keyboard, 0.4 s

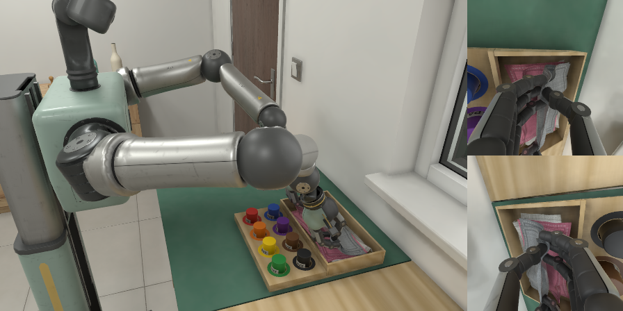R 253 655 764, 42 90 12, -87 43 -24, 0, tips 0 -5 143, 23 0 143, 0 12 148, -23 1 144. L 218 652 942, 43 90 12, 87 -44 24, 0, tips 0 4 142, 23 -7 144, 0 -13 147, -23 -3 144. Base. Camera 721, -1 46 89, 100 2 0

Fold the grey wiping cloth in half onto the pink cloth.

R> a3 f3 s1 L> a3 f6 s1
